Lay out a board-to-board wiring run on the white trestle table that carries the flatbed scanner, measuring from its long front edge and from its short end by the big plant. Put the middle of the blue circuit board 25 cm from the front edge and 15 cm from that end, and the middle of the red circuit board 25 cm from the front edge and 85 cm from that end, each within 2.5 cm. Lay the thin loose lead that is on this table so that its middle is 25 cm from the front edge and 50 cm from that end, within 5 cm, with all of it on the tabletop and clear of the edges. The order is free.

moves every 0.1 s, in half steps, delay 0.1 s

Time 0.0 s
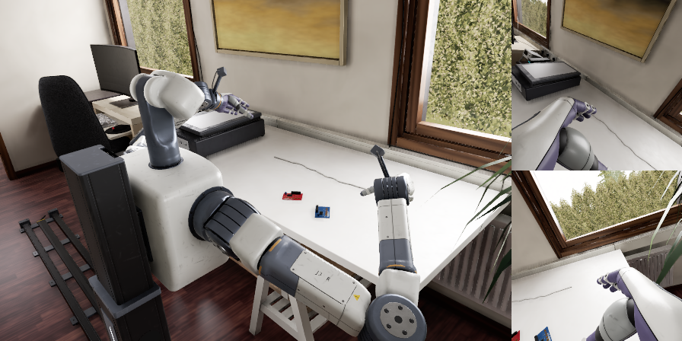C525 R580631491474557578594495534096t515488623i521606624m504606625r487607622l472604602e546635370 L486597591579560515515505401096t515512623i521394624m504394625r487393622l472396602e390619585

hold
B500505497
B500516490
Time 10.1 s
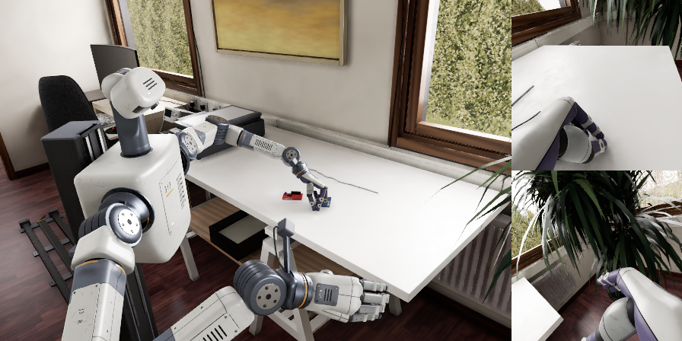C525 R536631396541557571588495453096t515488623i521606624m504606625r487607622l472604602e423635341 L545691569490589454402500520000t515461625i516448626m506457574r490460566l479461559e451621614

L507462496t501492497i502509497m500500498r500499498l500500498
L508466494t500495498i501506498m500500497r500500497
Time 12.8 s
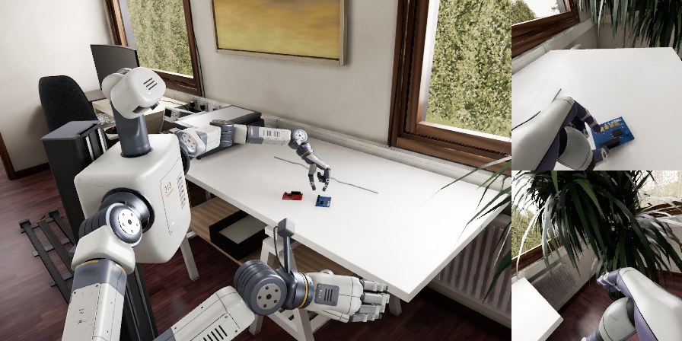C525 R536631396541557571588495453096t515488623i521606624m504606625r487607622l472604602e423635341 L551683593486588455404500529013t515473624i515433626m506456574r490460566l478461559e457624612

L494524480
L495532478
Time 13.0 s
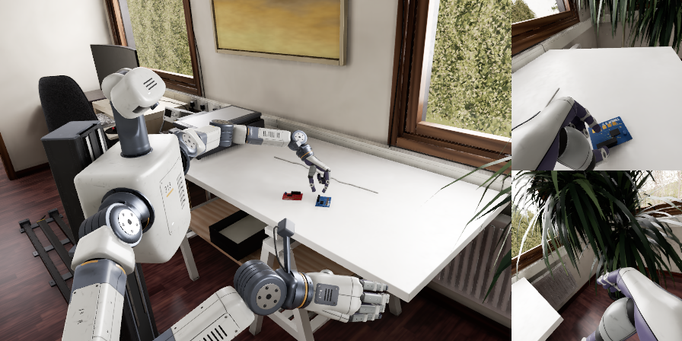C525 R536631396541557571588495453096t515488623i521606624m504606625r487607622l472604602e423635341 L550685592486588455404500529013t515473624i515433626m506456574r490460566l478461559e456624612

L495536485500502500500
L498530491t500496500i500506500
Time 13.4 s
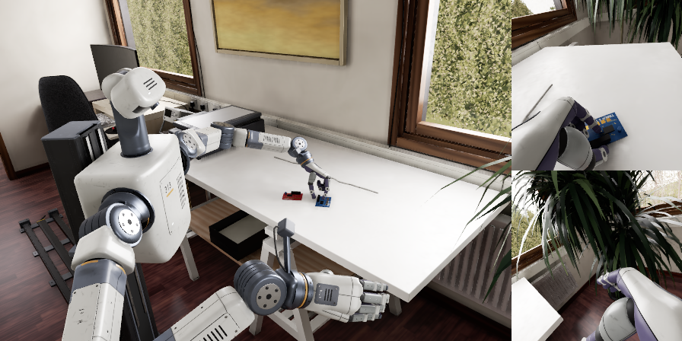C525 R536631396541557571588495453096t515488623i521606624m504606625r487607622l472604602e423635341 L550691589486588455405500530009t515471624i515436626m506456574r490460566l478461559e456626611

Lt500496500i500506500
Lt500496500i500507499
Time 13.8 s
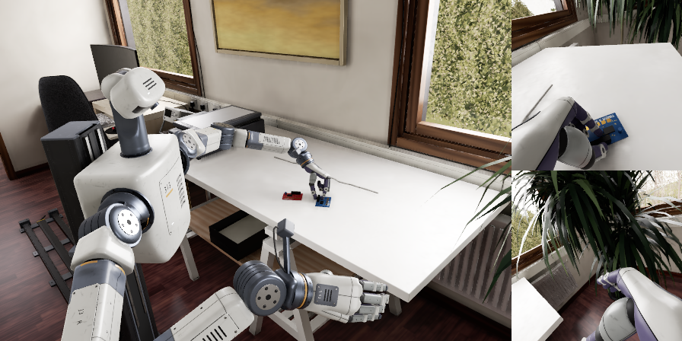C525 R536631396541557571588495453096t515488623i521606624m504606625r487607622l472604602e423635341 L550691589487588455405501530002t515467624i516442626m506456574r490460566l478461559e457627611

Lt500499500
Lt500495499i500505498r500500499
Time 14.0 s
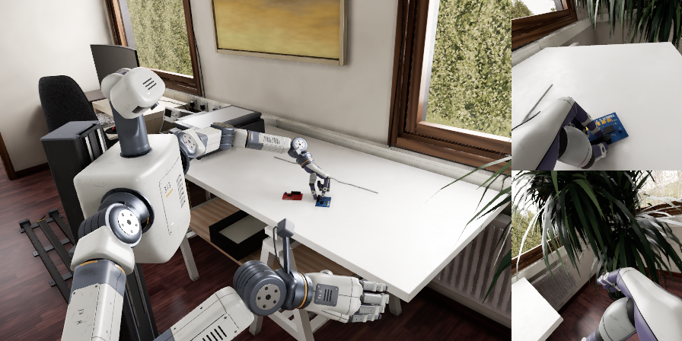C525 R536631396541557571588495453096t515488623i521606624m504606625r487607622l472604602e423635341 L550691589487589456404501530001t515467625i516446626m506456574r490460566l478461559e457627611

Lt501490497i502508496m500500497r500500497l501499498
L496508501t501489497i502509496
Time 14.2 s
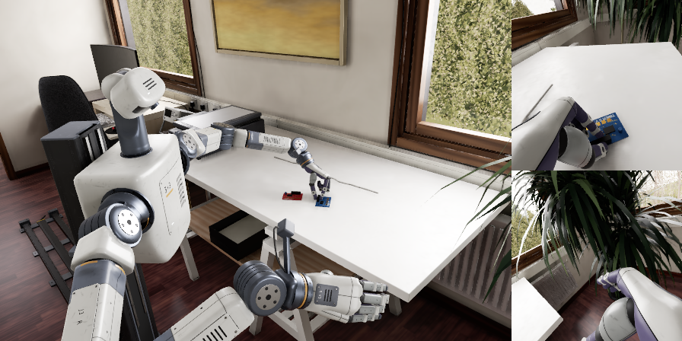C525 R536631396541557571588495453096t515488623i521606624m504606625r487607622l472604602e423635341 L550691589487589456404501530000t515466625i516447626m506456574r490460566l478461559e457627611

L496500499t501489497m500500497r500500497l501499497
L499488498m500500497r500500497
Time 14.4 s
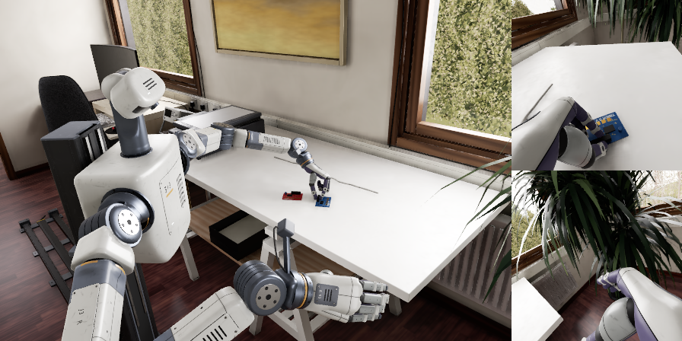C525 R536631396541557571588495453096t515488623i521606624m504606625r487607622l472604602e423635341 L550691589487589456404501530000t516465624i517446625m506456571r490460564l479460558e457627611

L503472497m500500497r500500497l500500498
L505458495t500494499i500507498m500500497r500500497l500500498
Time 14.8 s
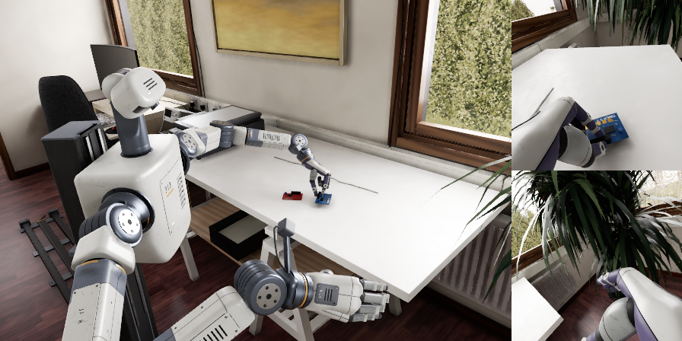C525 R536631396541557571588495453096t515488623i521606624m504606625r487607622l472604602e423635341 L550686588486589456405500530000t515465624i516446626m506456568r490460560l479460555e456625612

Ll500500499
L502496499i501505498m500500501
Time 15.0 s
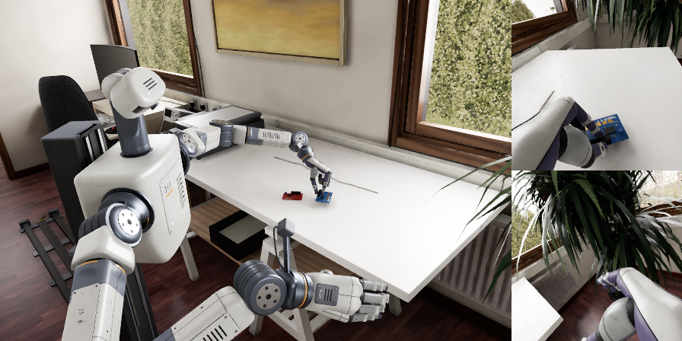C525 R536631396541557571588495453096t515488623i521606624m504606625r487607622l472604602e423635341 L551684588486589456405500530000t515465624i516446626m506456566r490460559l479459554e456624612

hold
hold
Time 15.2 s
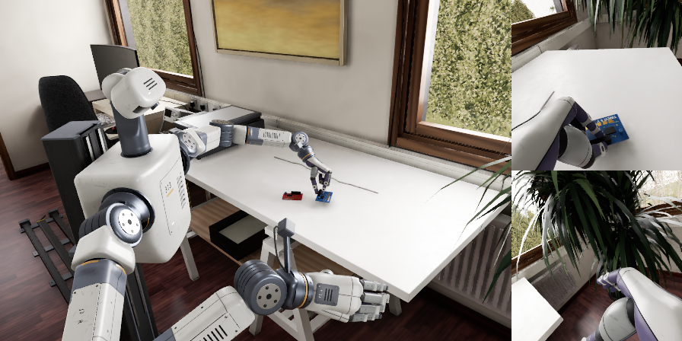C525 R536631396541557571588495453096t515488623i521606624m504606625r487607622l472604602e423635341 L551684588486589456405500530000t515466624i516446626m506456567r490459559l478460553e456624612

hold
L509496488
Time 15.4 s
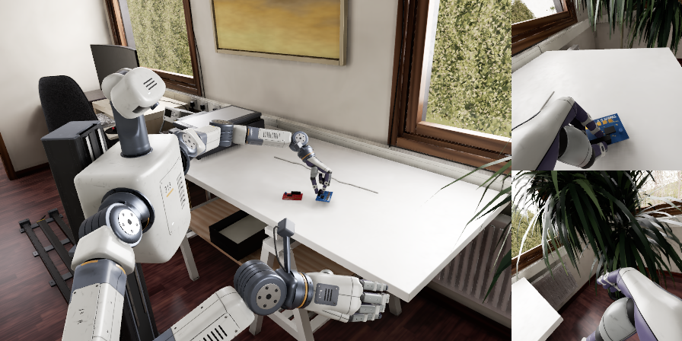C525 R536631396541557571588495453096t515488623i521606624m504606625r487607622l472604602e423635341 L551684588486589456405500530000t515466624i516446625m506456567r490459559l478460553e456624612

L520490474500498500500
L540484450500492500500
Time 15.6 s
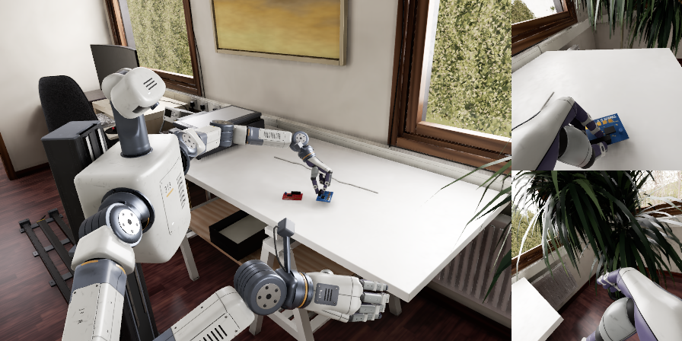C525 R536631397541557571588495453096t515488623i521606624m504606625r487607622l472604602e423635341 L552683586486589456404500530000t515466624i516446625m506456567r490459559l478460553e456624612

L555480431500484500500
L567480413500478500500
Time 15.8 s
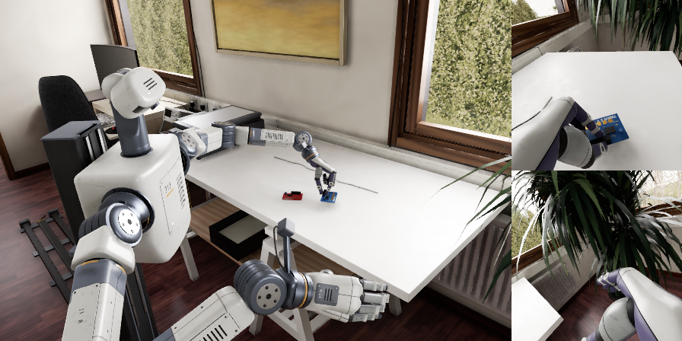C525 R536631397541557571588495453096t515488623i521606624m504606625r487607622l472604602e423635341 L556681581488589455404500526000t515466624i516446625m506456567r490459559l478460553e458625611

L573482408500476500500
L575486407500476500500
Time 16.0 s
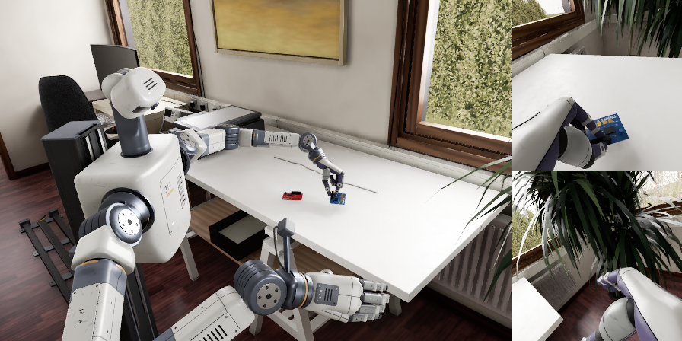C525 R536631396541557571588495453096t515488623i521606624m504606625r487607622l472604602e423635341 L563680572491589455402500519000t515465624i516446625m506456567r490459559l478460553e462627609

L575490407500476500500
L576494405500474498500e565514458
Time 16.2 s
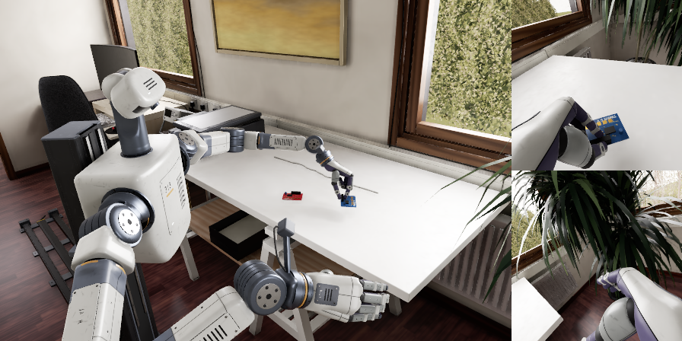C525 R536631396541557571588495453096t515488623i521606624m504606625r487607622l472604602e423635341 L571678563494589454401499511000t515465624i516446625m506456567r490459559l478460553e468629606

L576496403500474498500t502494498i501505498l500500501
L574502402500474500500t502493498i501506498m500500499r499499500
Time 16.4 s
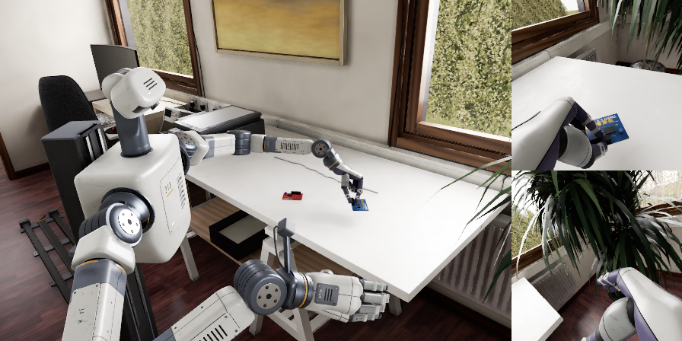C525 R536631397541557571588495453096t515488623i521606624m504606625r487607622l472604602e423635341 L578678554499589454400500503000t515465624i516446625m506456567r490459559l478460553e474631602

L574508404500476500500t501492498i501507497r499499499l500499499
L575514407500476500500t501492498i501509497m500499498r500499498
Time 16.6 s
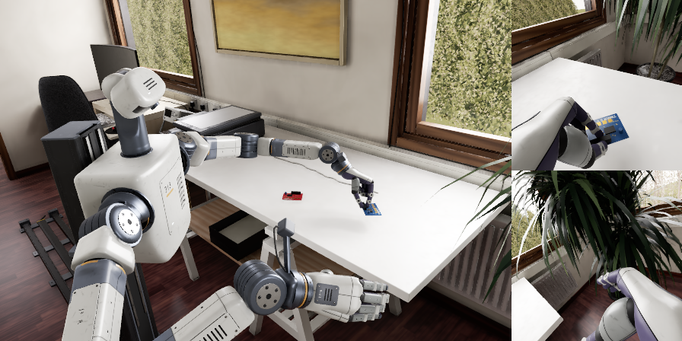C525 R536631396541557571588495453096t515488623i521606624m504606625r487607622l472604602e423635341 L586678544502589454400500494000t515465624i517446625m506456567r490459560l478460554e481633596

L572518410500476498500t501491498i501510497m500499497r500499498l501499498
L564528418500480500500r500499498l500499498
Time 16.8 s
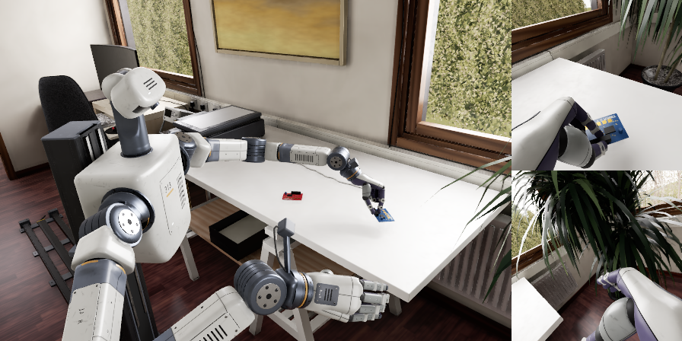C525 R536631396541557571588495453096t515488623i521606624m504606625r487607622l472604602e423635341 L593679535506589454401500487000t515465624i516446625m506456566r490458558l478459553e488635589

L553536430500486500500t501490497i502510496m500500498r500499498
L540542450500492500500
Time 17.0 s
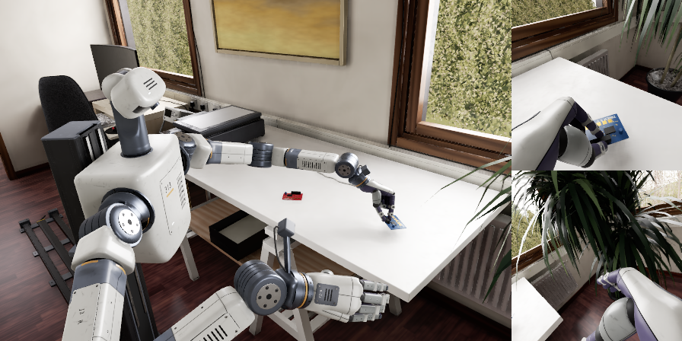C525 R536631396541557571588495453096t515488623i521606624m504606625r487607622l472604602e423635341 L600682527509589454402500480000t515465624i516446626m506455564r490457557l478458552e494637581

L526544469
L513538487t501492497i501508497
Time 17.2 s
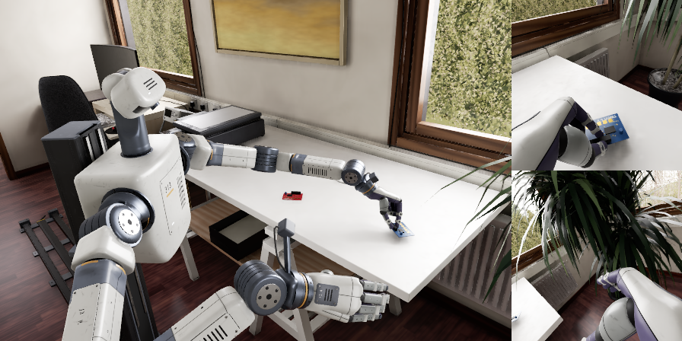C525 R536631396541557571588495453096t515488623i521606624m504606625r487607622l472604602e423635341 L603686522510589454402499478000t515464624i517446625m506455563r490457556l478458551e498639573

L505528495t501495499i501505499
L500516500t500498500i500502500
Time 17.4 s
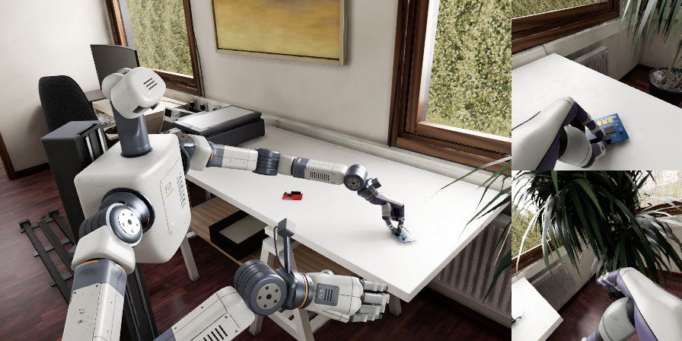C525 R536631396541557571588495453096t515488623i521606624m504606625r487607622l472604602e423635341 L604690521510589455402499478000t515464624i516446625m506455563r490457556l478458551e499640570

L500508500t500501500i500499500
Lt500503500i499497500
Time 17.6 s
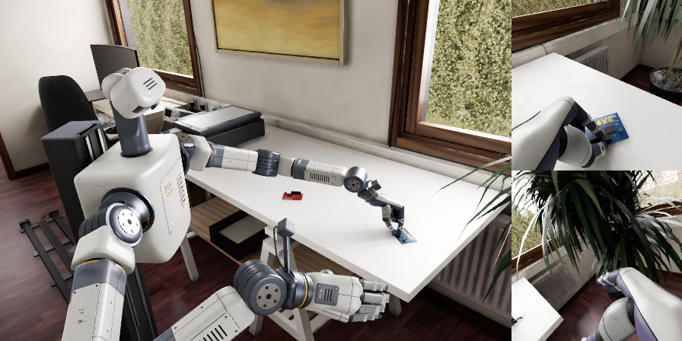C525 R536631396541557571588495453096t515488623i521606624m504606625r487607622l472604602e423635341 L604691521510588454402500478000t515465625i517446626m506455563r490457556l478458551e499641569

Lt500505499i499495499
Lt500509499i498487499m500499503r500502503l501502503
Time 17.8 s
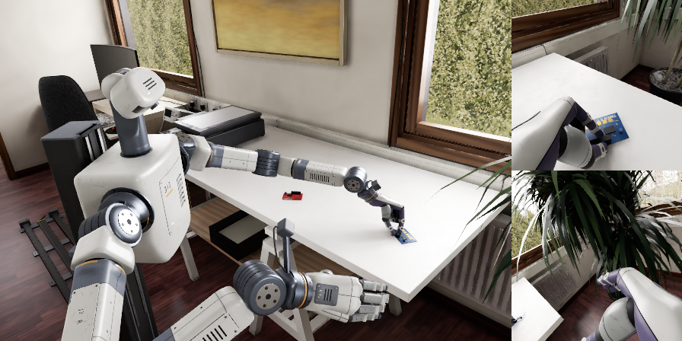C525 R536631396541557571588495453096t515488623i521606624m504606625r487607622l472604602e423635341 L605691521510588454402500478002t515467624i516445625m506455563r490457556l478458551e499641569

Lt500505500i498485499m500501504r500502506l500501503
Lt500502500i498486500m500501508r500500505l501502505
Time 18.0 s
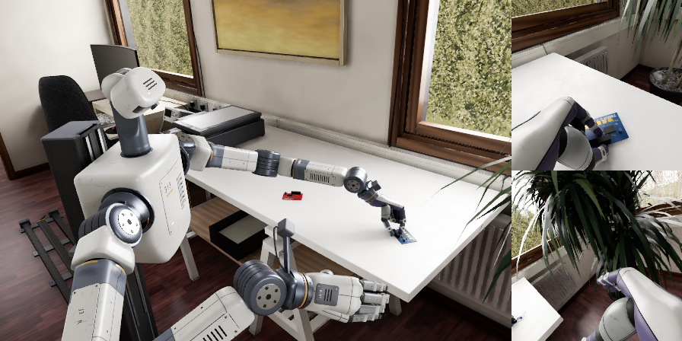C525 R536631396541557571588495453096t515488623i521606624m504606625r487607622l472604602e423635341 L605691521510588454402500478010t515472624i516440624m506455565r490458558l478459553e499641569

L500494502i499490501r500500503l500501503
L498482501t500499500m500499504r500500502e502486511
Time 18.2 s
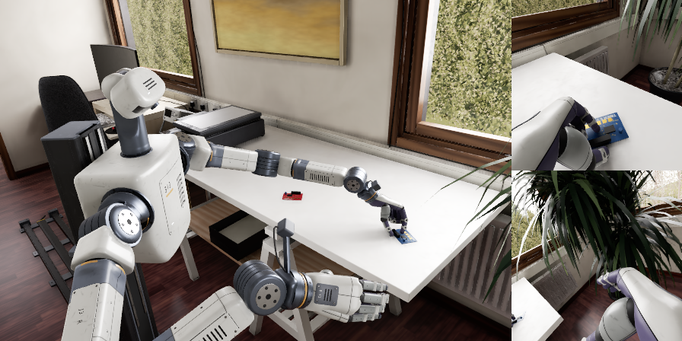C525 R536631396541557571588495453096t515488623i521606624m504606625r487607622l472604602e423635341 L604691521510588455402500478014t515473624i515432624m506456570r490458562l478460555e499641569

L489462514500498500500i499498501m500500502r500500502l500500502
L468446530500494500500i500505501m500500502r500500502
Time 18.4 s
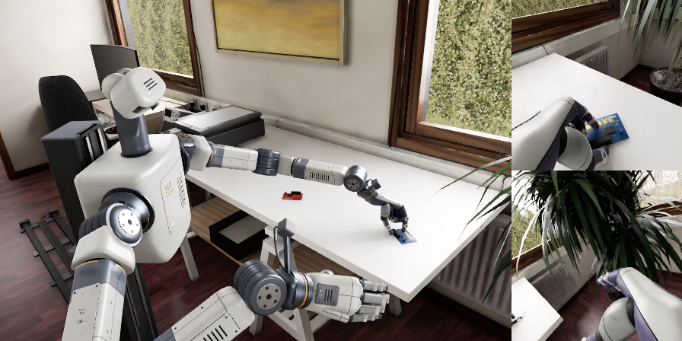C525 R536631396541557571588495453096t515488623i521606624m504606625r487607622l472604602e423635341 L604689521510589455402500478016t515472624i515427625m506456572r490459563l478460556e499640570

L447446553500486500500i500507500r500500502
L431458568500476500500i501506500m500500502l501500502
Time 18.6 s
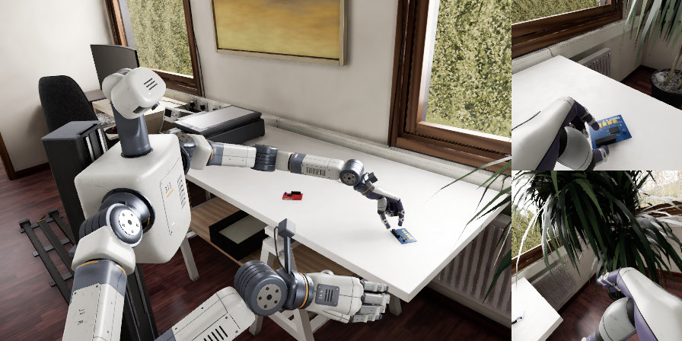C525 R536631396541557571588495453096t515488623i521606624m504606625r487607622l472604602e423635341 L601683525511589455403500475014t515472624i514430626m507456573r490459564l478460558e497638575

L420472578500470500500r500501501
L418480579500466500500r500501501
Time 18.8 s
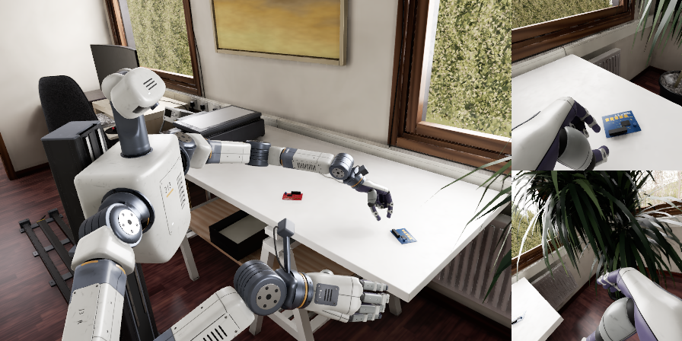C525 R536631396541557571588495453096t515488623i521606624m504606625r487607622l472604602e423635341 L594680532516589456406500467012t515472624i515434625m507456574r490459565l479461559e492637584

L415486583500466500500
L417490583500464502500
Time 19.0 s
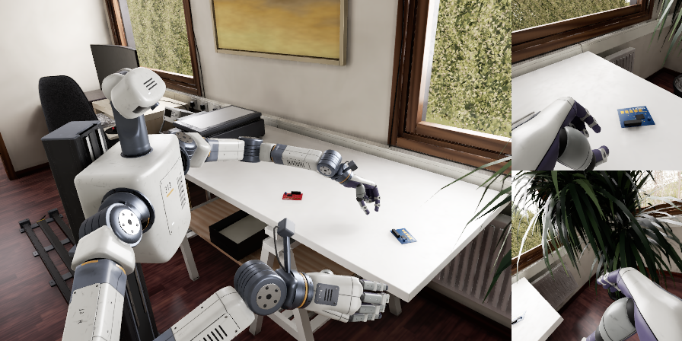C525 R536631396541557571588495453096t515488623i521606624m504606625r487607622l472604602e423635341 L586678540521589459410501456012t515472624i515434625m507456574r490460566l479461559e484635592

L417496583500464502500e426466563
L417498581498466501500
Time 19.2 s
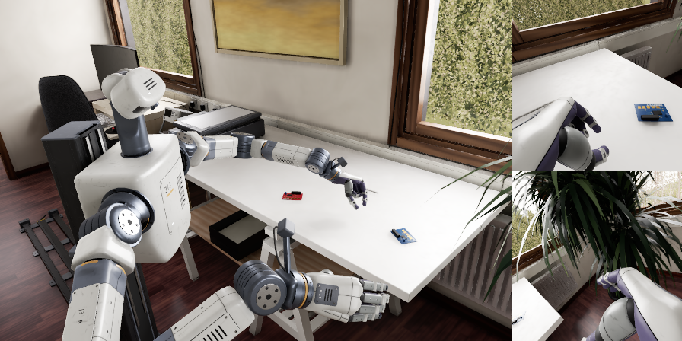C525 R536631396541557571588495453096t515488623i521606624m504606625r487607622l472604602e423635341 L578677548526589461416501445012t515472624i515434625m507456574r490460566l479461559e477633599

L415500581500466500500
L415500583500466500500
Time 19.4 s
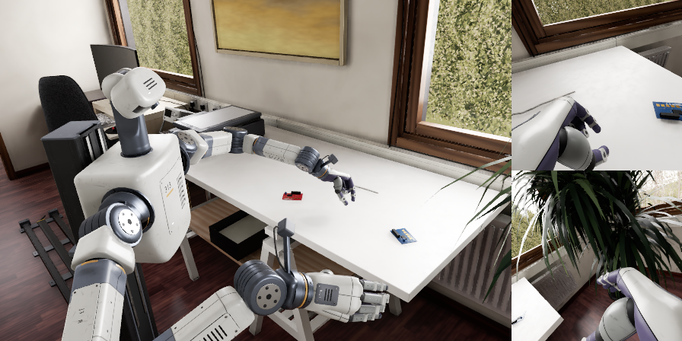C525 R536631396541557571588495453096t515488623i521606624m504606625r487607622l472604602e423635341 L570677556530588464423500436012t515472624i515434625m507456574r490460566l479461559e470630605

L417502583500464500500
L419504582500464502500
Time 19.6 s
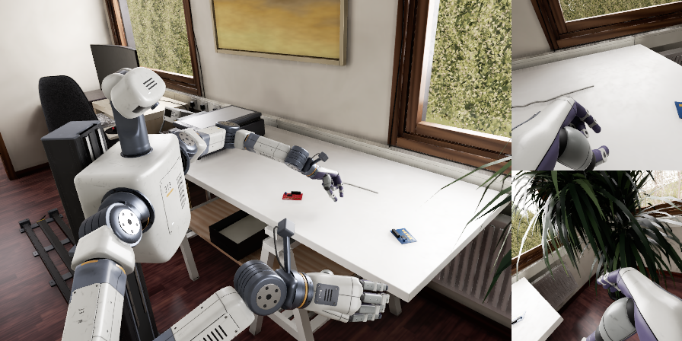C525 R536631396541557571588495453096t515488623i521606624m504606625r487607622l472604602e423635341 L562676565535588468431501427012t515472624i515434625m507456574r490460566l479461559e462625609

L417508581500464502500
L418508579500466500500
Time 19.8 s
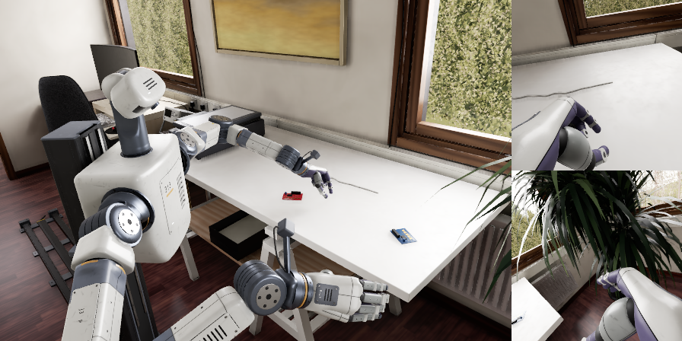C525 R536631396541557571588495453096t515488623i521606624m504606625r487607622l472604602e423635341 L554677573538588473441500419012t515472624i515434625m507456574r490460566l479461559e455620613

L417510581500466500500
L417510581500466500500
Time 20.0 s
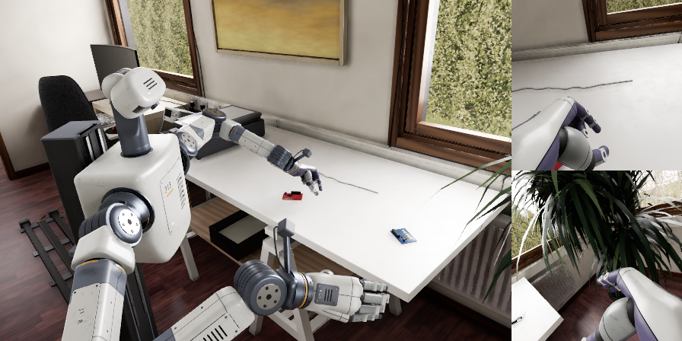C525 R536631396541557571588495453096t515488623i521606624m504606625r487607622l472604602e423635341 L546678581542588477451501413012t515472624i515434625m507456574r490460566l479461559e449614615

L420512580500466502500
L425514575500468502500
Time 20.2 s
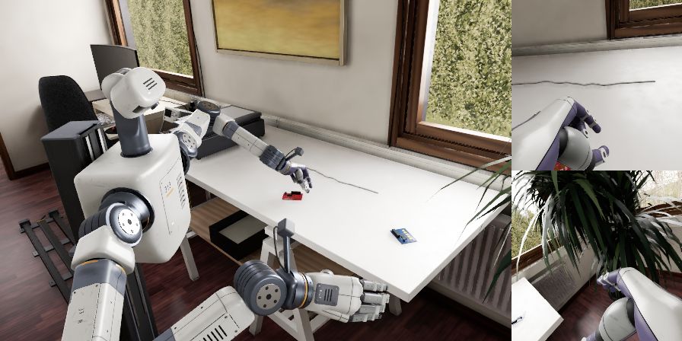C525 R536631396541557571588495453096t515488623i521606624m504606625r487607622l472604602e423635341 L538679589544588482461500408012t515472624i515434625m507456574r490460566l479461559e444607616

L433516567500472500500
L444516557500480500500
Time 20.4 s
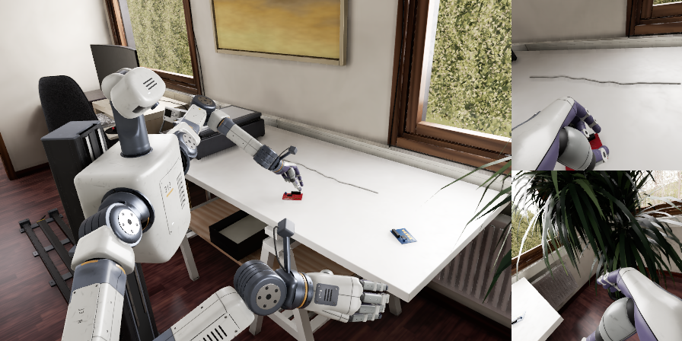C525 R536631396541557571588495453096t515488623i521606624m504606625r487607622l472604602e423635341 L530680597545588487472500404012t515472624i515434625m507456574r490460566l479461559e440601617

L457514541
L470512530500496502500
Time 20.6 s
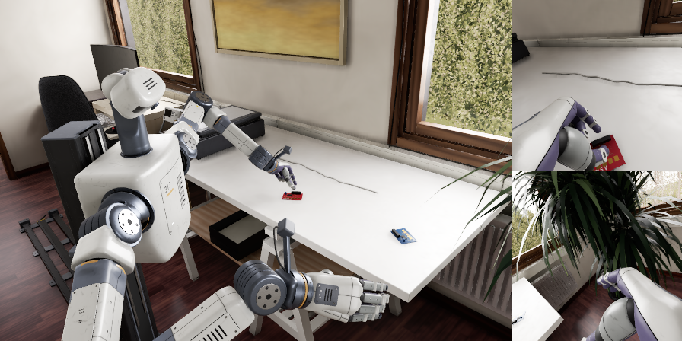C525 R536631396541557571588495453096t515488623i521606624m504606625r487607622l472604602e423635341 L525682602546588489477500403012t515472624i515434625m507456574r490460566l479461559e437597617

L482508516e488492499
L492504508
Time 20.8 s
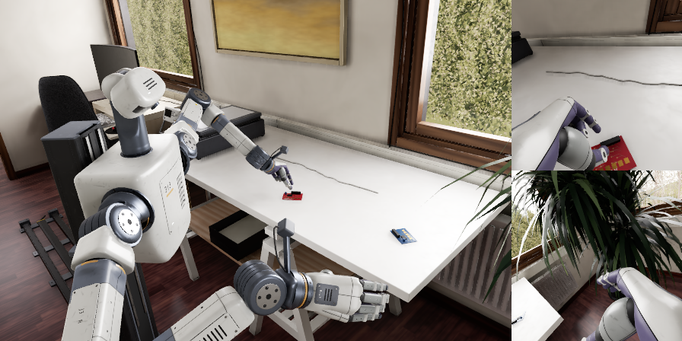C525 R536631396541557571588495453096t515488623i521606624m504606625r487607622l472604602e423635341 L523683605546588489478500402012t515472624i515434625m507456574r490460566l479461559e435594616

hold
hold
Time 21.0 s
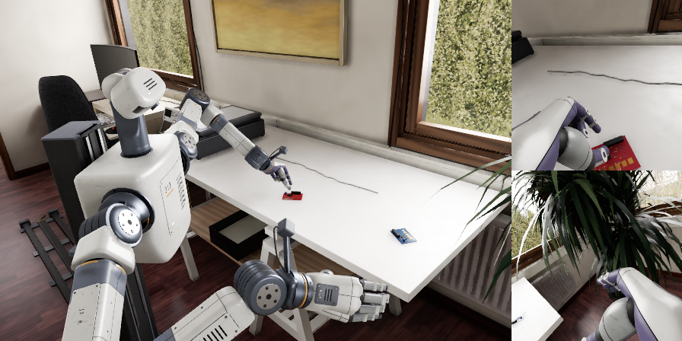C525 R536631396541557571588495453096t515488623i521606624m504606625r487607622l472604602e423635341 L522683605546588489478500402012t515472624i515434625m507456574r490460566l479461559e434594616

hold
L507506497
L514514495
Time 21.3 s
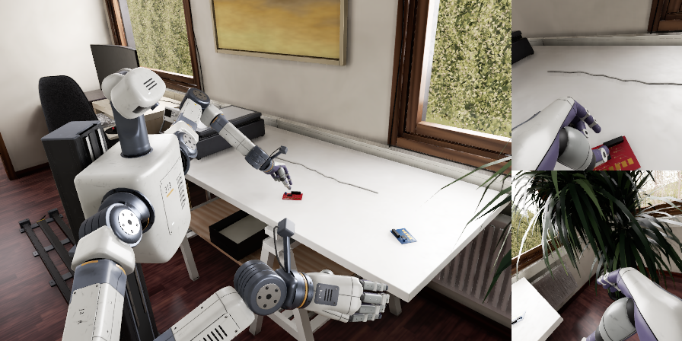C525 R536631396541557571588495453096t515488623i521606624m504606625r487607622l472604602e423635341 L522683605546588489478500402012t515472624i515434625m507456574r490460566l479461559e434594616

L520524494
L522532495500502500500
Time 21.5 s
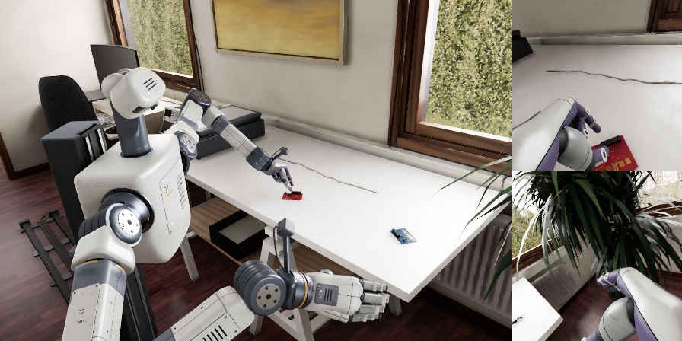C525 R536631396541557571588495453096t515488623i521606624m504606625r487607622l472604602e423635341 L524685605546588489478500402012t515472624i515434625m507456574r490460566l479461559e435595616

L515534495
L509530496t500496500i500505500
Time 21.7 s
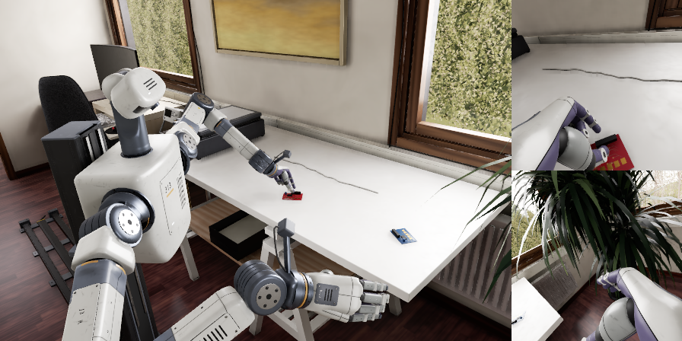C525 R536631396541557571588495453096t515488623i521606624m504606625r487607622l472604602e423635341 L526688604546588489477499403012t515472624i515434625m507456574r490460566l479461559e437599617

L502522499
L502514500t500496500i500505500
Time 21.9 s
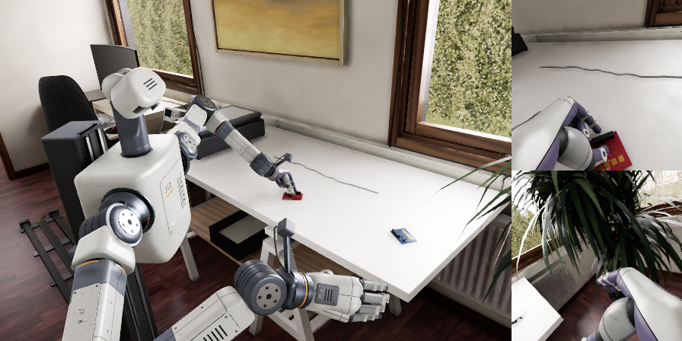C525 R536631396541557571588495453096t515488623i521606624m504606625r487607622l472604602e423635341 L527691604546588489477500403009t515470624i515437626m507456574r490460566l479461559e439601617

Lt499497500i500505500
Lt499497500i501505500
